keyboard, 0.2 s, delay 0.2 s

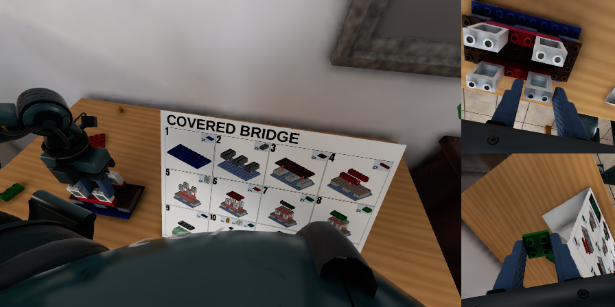R 342 179 228, 0 100 1, -52 1 -86, 31. L -300 420 239, -2 99 -12, 98 0 -17, 38. Base. Head 22 50. Camera 512, 0 77 64, 100 0 0

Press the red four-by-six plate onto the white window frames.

R> x31 L> a21 r18 w27 i1 e8 l1 z32
